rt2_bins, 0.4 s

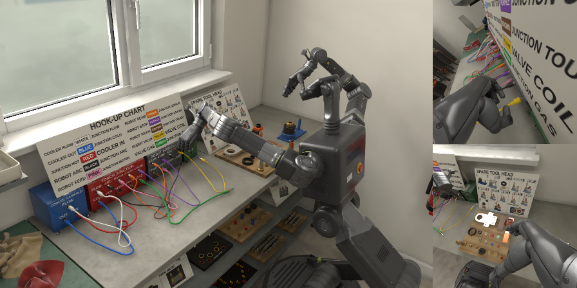R 396 -282 331, -27 55 -79, 94 -3 -34, 96, tips 15 -12 123, 21 106 124, 4 106 125, -13 107 122, -28 104 102. L 674 230 106, 20 0 -98, 4 -100 0, 9, tips 17 -30 107, 18 -64 108, 6 -43 74, -10 -40 66, -21 -39 59. Base. Camera -438 1335 974, 56 -68 -47, -76 -65 2

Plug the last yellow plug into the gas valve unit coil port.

0 128 128 128 128 128 128 0 128 128 128 128 128 128 128 128 128 128 128 128 128 128 128 96 78 147 127 125 111 231 128 128 128 128 128 128 128 128 128 128 128 128 128 128 128 128 128 128
